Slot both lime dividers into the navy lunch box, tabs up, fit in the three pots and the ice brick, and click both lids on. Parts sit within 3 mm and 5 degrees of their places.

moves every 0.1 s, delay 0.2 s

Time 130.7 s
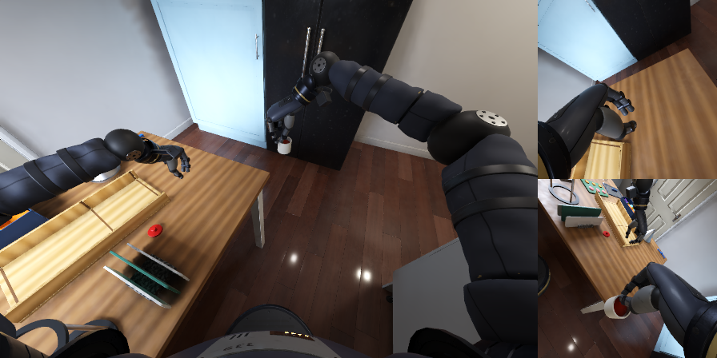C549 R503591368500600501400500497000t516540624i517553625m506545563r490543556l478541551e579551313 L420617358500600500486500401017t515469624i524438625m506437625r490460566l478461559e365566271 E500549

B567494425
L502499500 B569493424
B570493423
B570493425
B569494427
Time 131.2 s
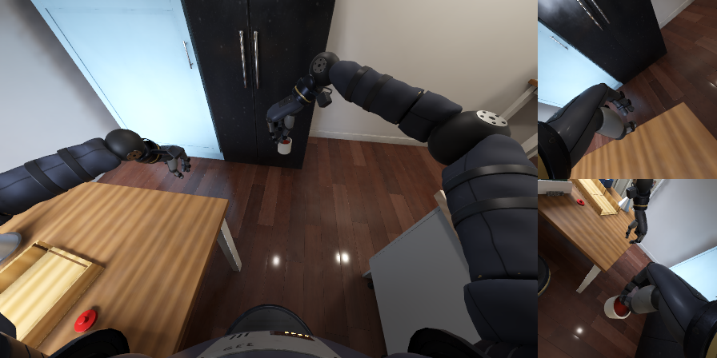C549 R503591367500600501400500497000t516540624i517553625m506545563r490543556l478541551e580551313 L421618357500600500486500401017t515469624i524438625m506437625r490460566l478461559e366566271 E500549

B567494428
B565494431
B562494434
B558495440
B553496446
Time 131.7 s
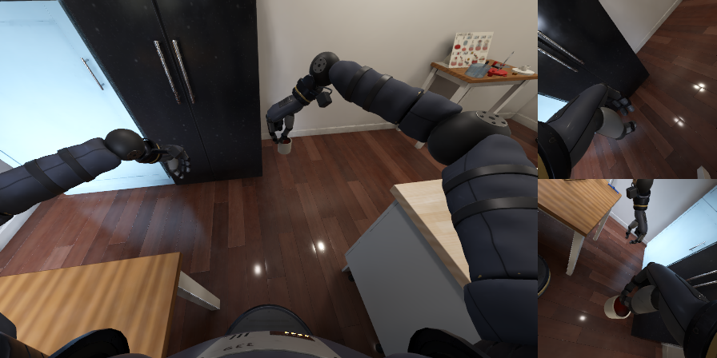C549 R503591367500600500400500497000t516540624i517553625m506545563r490543556l478541551e580551312 L421618357500600500486500401017t515469624i524438625m506437625r490460566l478461559e366566270 E500549

B548496451
B542497457
R500498498 B535497466
L499499498 B528498475
R499498497 L498499497 B521498483
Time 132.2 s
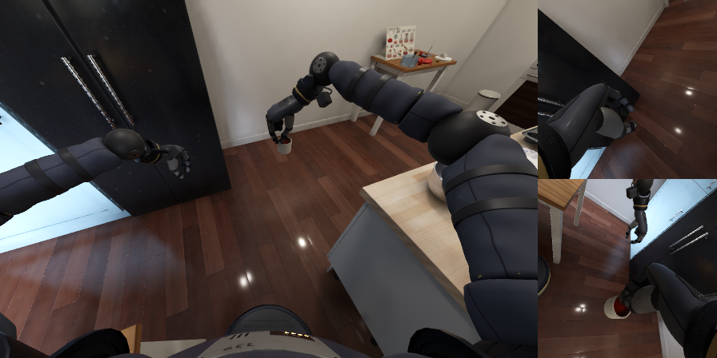C549 R503591367500600500400500497000t516540624i517553625m506545563r490543556l478541551e579551312 L421618357500600500486500401017t515469624i524438625m506437625r490460566l478461559e366566270 E500549

R497498497 L497499496 B513499492
B506499498
hold
hold
hold
